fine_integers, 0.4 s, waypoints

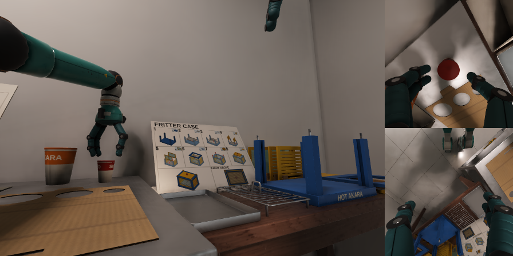R 427 -106 294, 0 0 -100, 0 100 0, 126, tips 0 -75 146, 12 74 147, -12 74 147. L 645 429 94, 0 0 -100, -2 -100 0, 69, tips 0 44 146, 12 -42 147, -12 -42 147. Base. Head 15 -8. Camera 168 22 92, 96 25 14, 25 -97 0
42672,-10607,29391,11,31408,1,12610,0,-7488,14559,1152,7362,14674,-1151,7362,14674,64548,42860,9447,31372,-244,36,6906,0,4371,14568,1151,-4244,14691,-1151,-4245,14691,0,0,0,2571,-1366

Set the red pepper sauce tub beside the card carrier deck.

42671,-10601,29391,13,31408,1,12610,0,-7487,14559,1152,7360,14675,-1151,7360,14675,64466,42905,7029,31372,-237,38,5381,0,3667,14507,1151,-3697,14629,-1152,-3697,14629,-10,-6,1,2571,-1366
